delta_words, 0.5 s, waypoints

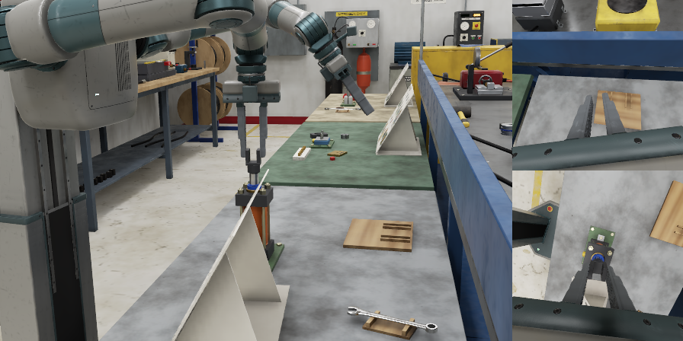R -14 292 1420, 0 100 -1, 99 0 -11, 34. L 293 228 1644, 58 82 -1, -1 0 -100, 20. Base. Camera 561, -1 23 97, 100 3 0

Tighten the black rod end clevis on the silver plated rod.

R down 8 near 1 cw 23 close 10 L near 1 tipaway 0 B500500500
